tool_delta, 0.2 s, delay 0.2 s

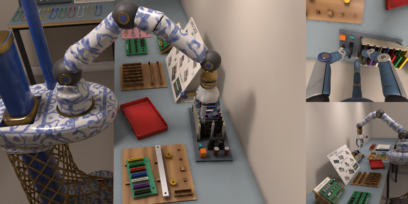R 178 836 944, 0 100 0, 35 0 94, 32, tips 0 -29 147, 18 11 147, -18 11 147. Base. Camera 1003, -2 63 78, 100 3 0

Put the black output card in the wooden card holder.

R474545500499500471487t500509500i497498500m503498500
